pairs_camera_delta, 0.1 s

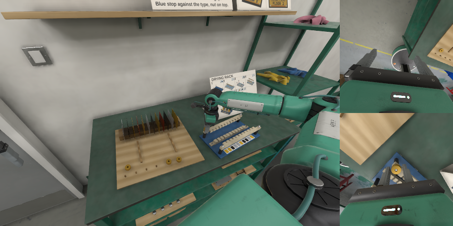R 210 90 755, 0 79 61, 15 -61 78, 34. L -508 168 370, 0 79 62, 85 -33 41, 110. Base. Head -32 38. Camera 626, 0 -78 -62

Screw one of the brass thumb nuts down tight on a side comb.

R: position x=+0 y=+0 z=+0 rotation rx=+0.2 ry=-22.7 rz=-17.9 | L: position x=+0 y=+0 z=+0 rotation rx=+0.1 ry=+0.0 rz=+0.0 | base forward=+0 left=+0 turn_left=+0.0
